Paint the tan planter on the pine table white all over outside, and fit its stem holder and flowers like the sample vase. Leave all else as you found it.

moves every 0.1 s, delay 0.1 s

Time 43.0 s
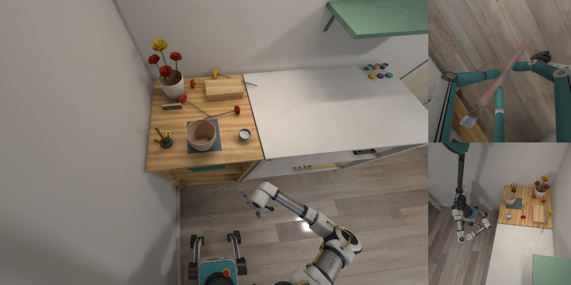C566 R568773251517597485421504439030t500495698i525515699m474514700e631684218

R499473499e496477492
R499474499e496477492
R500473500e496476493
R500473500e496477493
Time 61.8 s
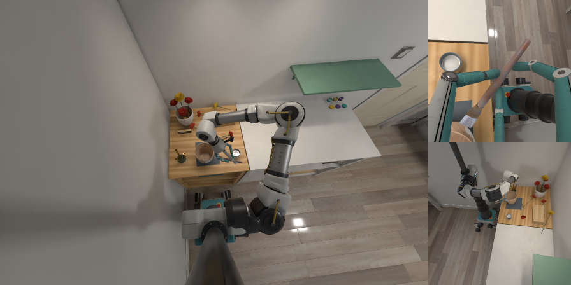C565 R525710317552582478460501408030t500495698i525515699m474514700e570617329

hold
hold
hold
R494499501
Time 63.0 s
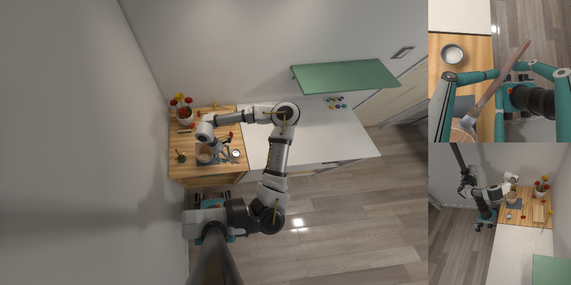C565 R522717318549585480461501408030t500495698i525515699m474514700e568620331

R499533499503500505500
R497534500503500506500
R496534501503500506500
R495534501503500506500
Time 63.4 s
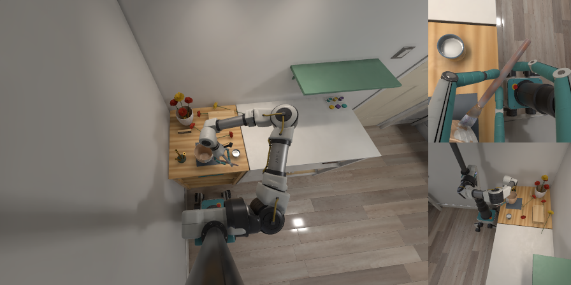C566 R522729318544588483461501408030t500495698i525515699m474514700e570626333

R493533502503500506500
R493533502503500505500e500517505
R493530502503500505500e500516504
R494524501502500504500e500512503
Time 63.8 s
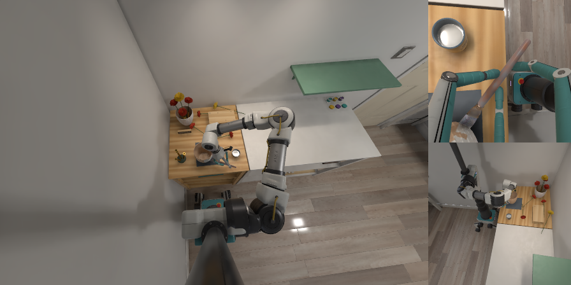C566 R520741319538591485460502408030t500495698i525515699m474514700e570632334

R495516502502499503500
R502508511501492502500
R507502519501485501500
R510500526501480500500
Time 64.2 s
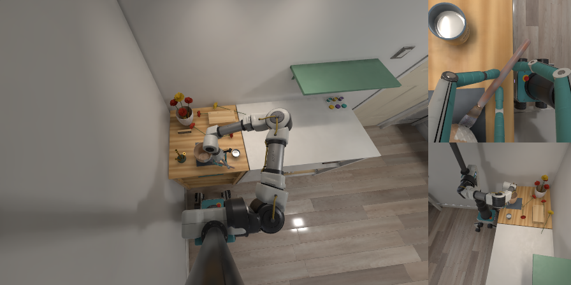C566 R518748321535593488463502407030t500495698i525515699m474514700e569636335

R509499528501479500500
R505499525501482500500
R502497520500486500500
R501490511500491498500
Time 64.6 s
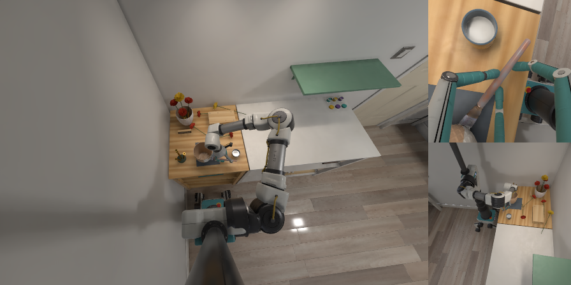C566 R522749331536593497485502401030t500495698i525515699m474514700e571635335

R501482505500496497500
R502473500500499495500
R502467498500500494500
R502465498499500494500
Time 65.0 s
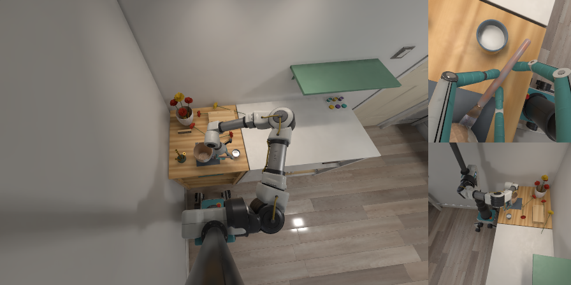C566 R523744334539592499493502400030t500495698i525515699m474514700e571632334

R501464499499500494500
R499463499499500494500e494479494
R498461499499500493500e492478494
R496460499499500493500e490478494
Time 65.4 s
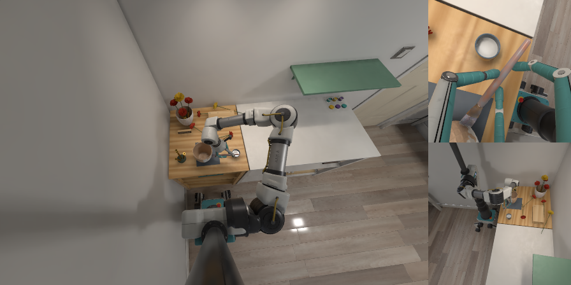C566 R524732334545589499493502400030t500495698i525515699m474514700e569625332

R495460499499500493500e489480494
R493460500499500493500
R492461500499500493500
R491461500499500493500
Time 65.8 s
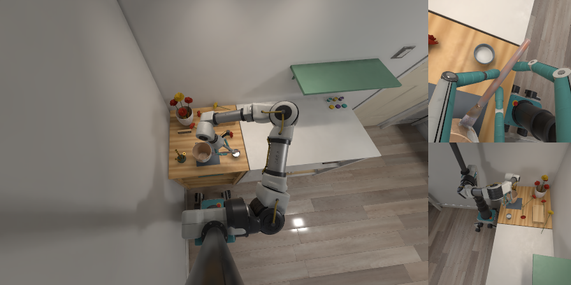C566 R523718334552585498493501400030t500495698i525515699m474514700e565617330

R492463500499500494500
R496466499499500494500
R499470499499500495500
R501479498
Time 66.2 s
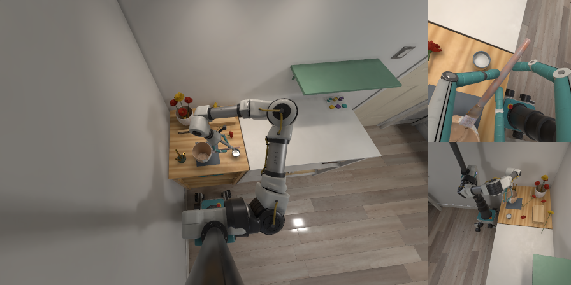C566 R521704334558581497493501400030t500495698i525515699m474514700e560611328

R501489498500500498500
hold
R500499499500500499500
hold
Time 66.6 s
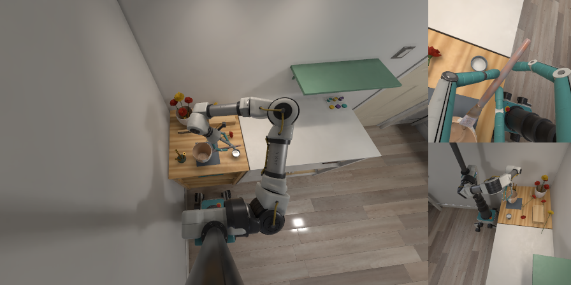C565 R522699334561579496493500400030t500495698i525515699m474514700e560609327

R501500500
R513505505501496498500
R529511511502490496500
R544518518503483492500e520501497
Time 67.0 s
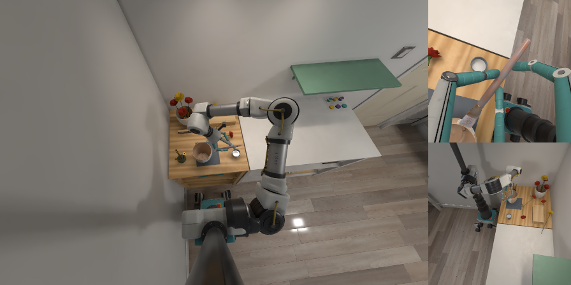C566 R524700335562579497494501400030t500495698i525515699m474514700e561609327

R552521524503477489500e519500496
R554522527503473485500
R551523527503471483500
R546526523503472482500
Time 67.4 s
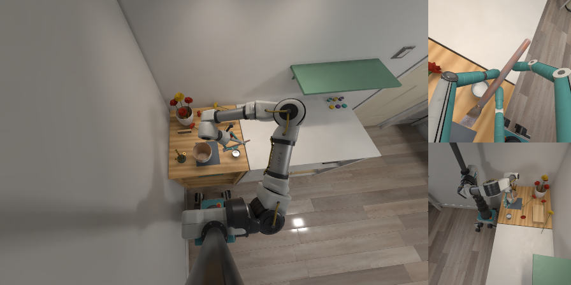C565 R541706344569571515518503402030t500495698i525515699m474514700e566609326

R539532518503475483500
R523537510503481486500
R508538502502487490500
R495535496
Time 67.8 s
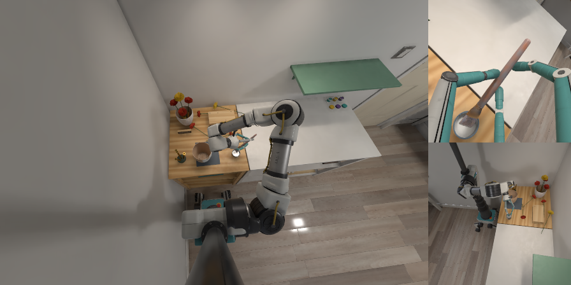C565 R555716353574556539547499412030t500495698i525515699m474514700e565613329

R490528494
R492515495
R497501498
R502488501
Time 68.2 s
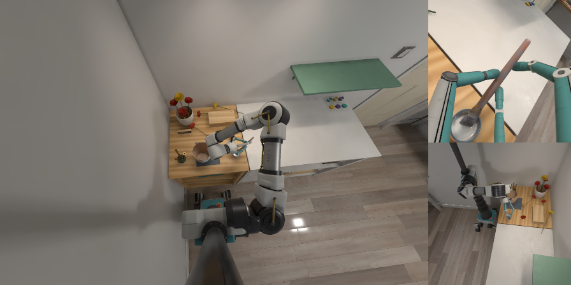C566 R554727352574552543552497415030t500495698i525515699m474514700e557622333

R505479503500500501500e515482491
R501474504499501503500e518477488
R495471504498503506500e519474485
R485471503497505509500e520479486
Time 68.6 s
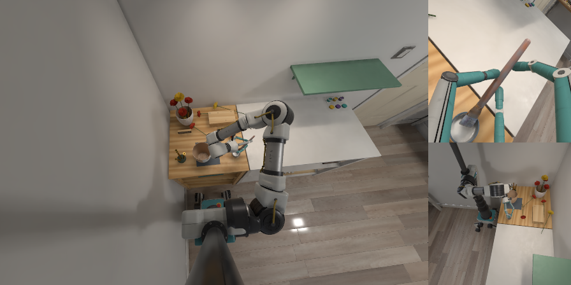C566 R555722353573553543552498415030t500495698i525515699m474514700e561617331

R476473503496507512500e519483487
R467476501495509515500
R462479499494511517500
R459482497493511518500
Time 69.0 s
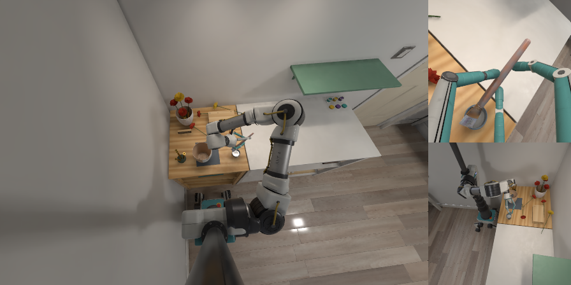C565 R548713354568564535545501411030t500495698i525515699m474514700e567611327

R459485496494511517500
R461489495495509514500
R465492495496507510500
R470498495497505506500
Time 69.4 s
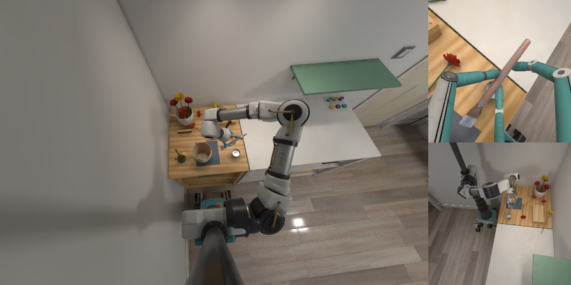C566 R533709352558579522533502406030t500495698i525515699m474514700e569610326

R476502496498503504500
R485504497
R492502498
hold
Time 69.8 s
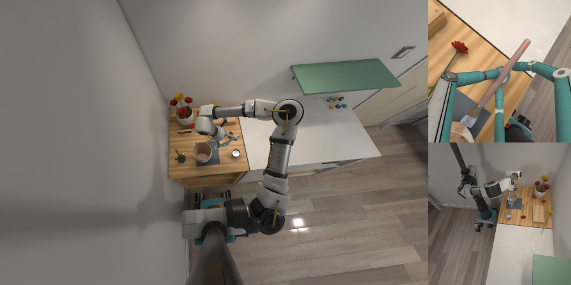C566 R525710351554583517529501404030t500495698i525515699m474514700e565612328

hold
hold
R494499497
R489500496
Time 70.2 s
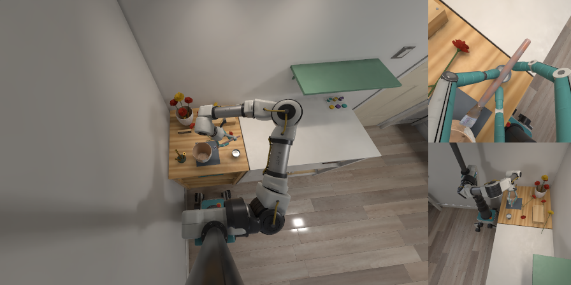C566 R524710351554583517529501404030t500495698i525515699m474514700e565612328

R488501496
R493505498
R498512499500500502500
R502521500499500504500e507509503
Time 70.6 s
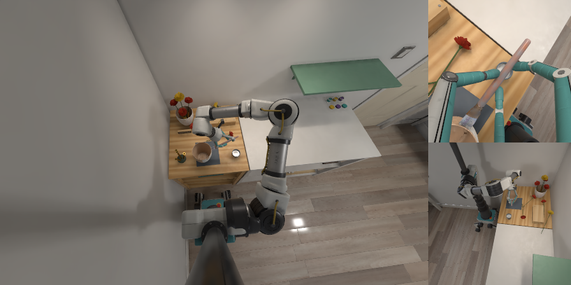C566 R521711350554583517529501404030t500495698i525515699m474514700e562613329

R502527500499500505500e510512504
R502530499499500505500e510515505
R500532498499500506500
R499533498499500506500
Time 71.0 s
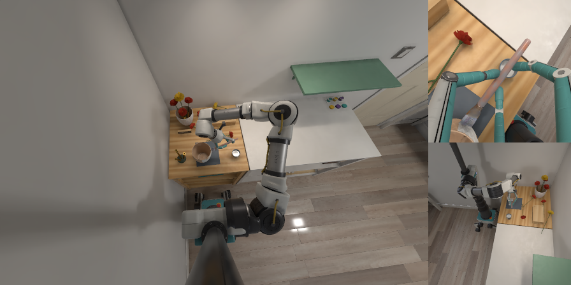C566 R522719350550585516529501404030t500495698i525515699m474514700e564617330

R497534499499500506500
R496533498499500506500
R494533498499500506500
R493534497499500506500
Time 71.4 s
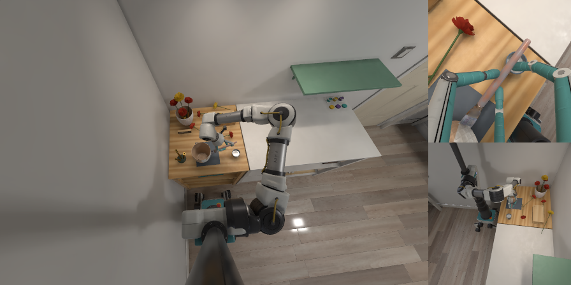C566 R521732350544589514528502404030t500495698i525515699m474514700e566624333

R492533498499500506500
R492531498499500506500
R493524498
R495516499499498503500
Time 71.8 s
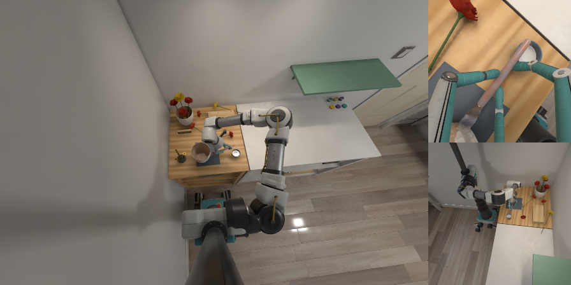C566 R518744349537592513528502404030t500495698i525515699m474514700e567631335

R494507509500492502500
R493502519500485501500
R490499526500480501500
R488499528500479500500e494499501
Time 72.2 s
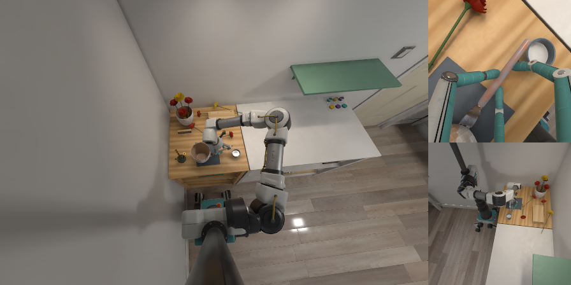C566 R516748352534593515535502407030t500495698i525515699m474514700e567634335

R487499523501482500500
R488497517501486500500
R492491509501491499500
R497482505502495498500
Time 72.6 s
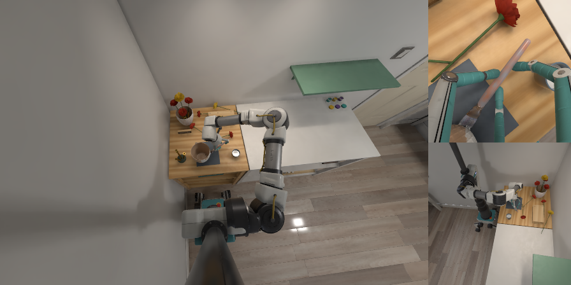C566 R512749362530593522555502417030t500495698i525515699m474514700e565635336

R501472502503499496500
R502467500503500495500
R502464500503500495500
R501464499503500495500
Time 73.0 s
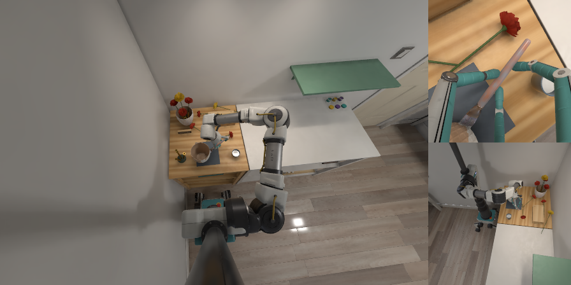C566 R512742364532591526558502419030t500495698i525515699m474514700e564630335

R499463499503500495500
R498461498503500494500
R496460498503500494500e489477492
R495459497504500494500e488474490
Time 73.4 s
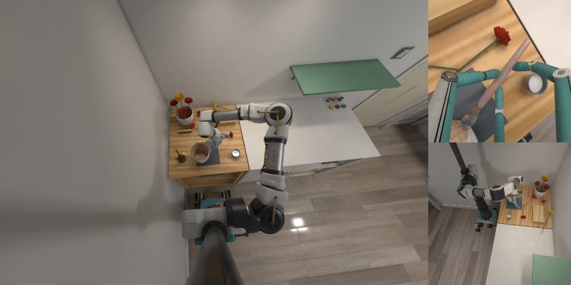C566 R512729364537588529559502419030t500495698i525515699m474514700e563623333

R494460496504500494500
R493460495504500494500
R493462494503501494500
R493463495503501494500
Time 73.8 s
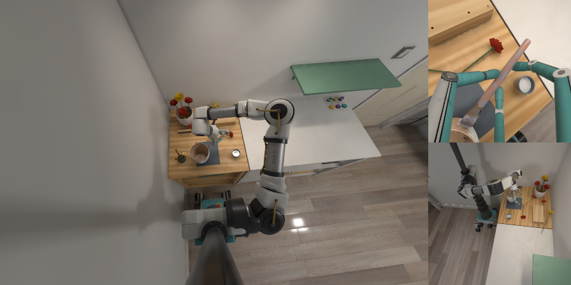C566 R511714363543584533559501419030t500495698i525515699m474514700e559613329

R496466497503500494500
R499469499503500495500
R501479500
hold
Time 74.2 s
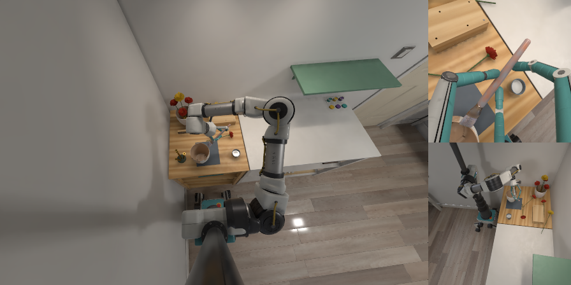C566 R511702362549580536559500419030t500495698i525515699m474514700e555607326

hold
hold
hold
R511504500502496499500
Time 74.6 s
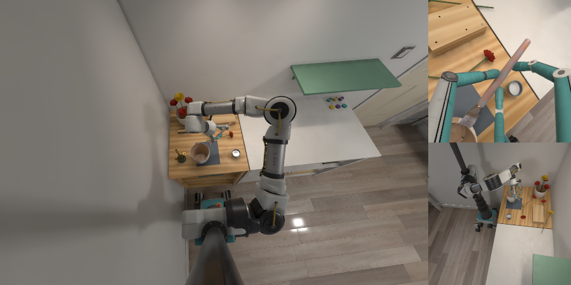C566 R511699363550579536559500419030t500495698i525515699m474514700e555605326

R524509502503492498500
R538515504506486496500
R545518504508482495500e538498491
R547519503510478493500e538497489
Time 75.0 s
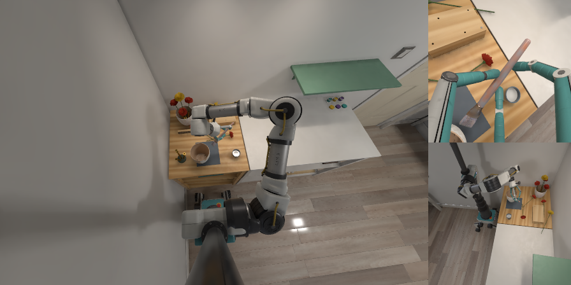C566 R518702364548577543565502424030t500495698i525515699m474514700e562605325

R546518501510476492500e536497488
R545520498511476490500e535505492
R543521495511477489500e538517497
R539527490511479490500e531524502
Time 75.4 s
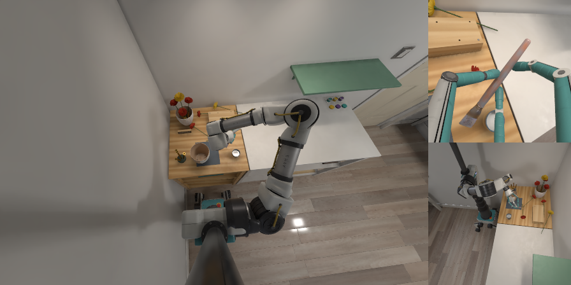C565 R534709367540566563583503445030t500495698i525515699m474514700e574605321

R533531487510482491500e519527508
R520533483508487493500
R507532482505492495500
R498529483
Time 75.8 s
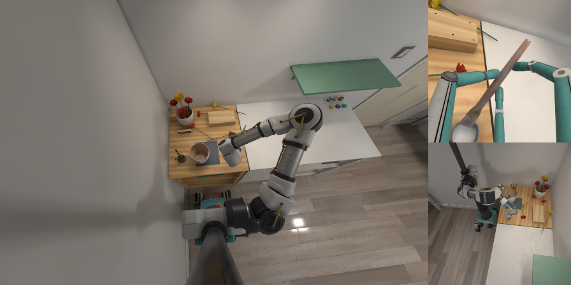C565 R545718364530554579594499465030t500495698i525515699m474514700e580613324

R495523486
R497511492
R499498499
R499484507499501501500
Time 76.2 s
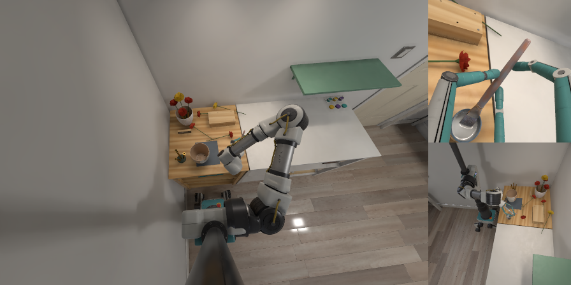C566 R545727360529552581595497468030t500495698i525515699m474514700e575622330

R496475513498501501500
R486470519496503503500
R475469522493504504500e515478483
R461471525490507507500e510491491
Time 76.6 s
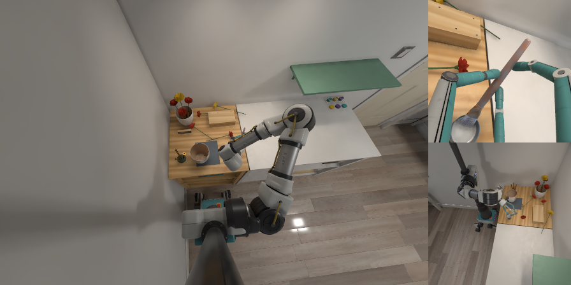C565 R543721364529554579594498467030t500495698i525515699m474514700e579616326

R451474526487508508500
R444479525485510510500
R441482524484510510500
R442485520485510509500
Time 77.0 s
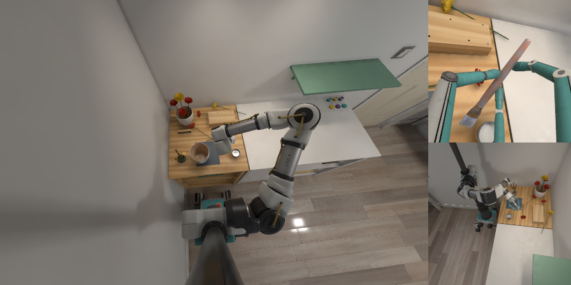C565 R529713372532567568591500458030t500495698i525515699m474514700e578613324

R446486516487509508500
R453490510490507506500
R460493506493505505500
R471499500496503503500
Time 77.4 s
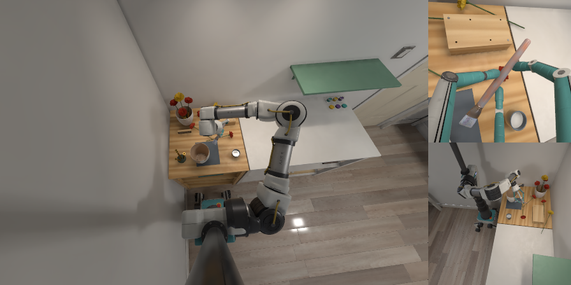C566 R511709377532580552585501447030t500495698i525515699m474514700e568615329

R480503496e484503504
R489504495
R495502496
hold
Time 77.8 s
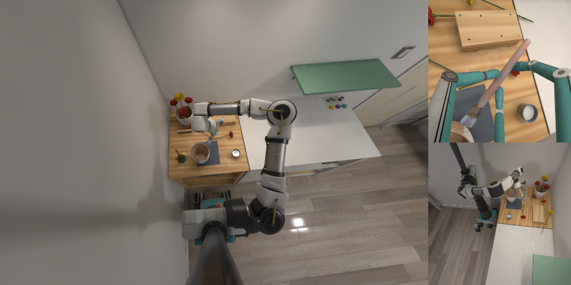C566 R503710376531582548583501445030t500495698i525515699m474514700e561616330

hold
hold
R495499494499500500500
R492499491
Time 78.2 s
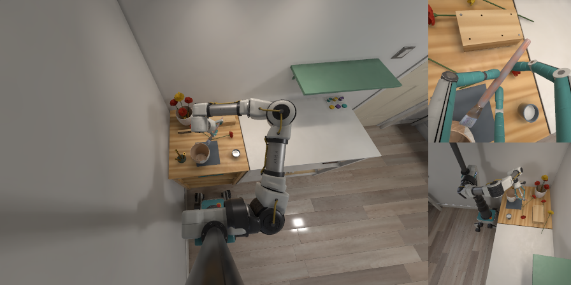C566 R502710376531582548583501445030t500495698i525515699m474514700e561615330

R492501491499500501500
R495504494499500501500
R499513498498500502500
R501521500497500502500
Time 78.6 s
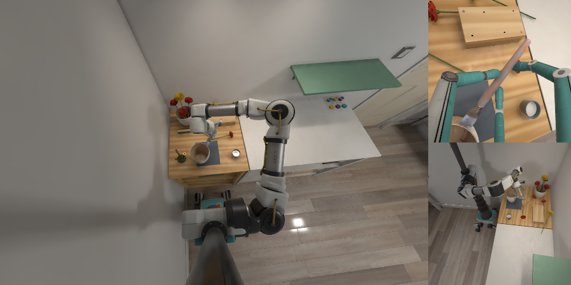C566 R501711374530583547583501445030t500495698i525515699m474514700e560616331

R501528501496500503500
R500530501496500503500
R500532500495500504500
R499533499495500504500
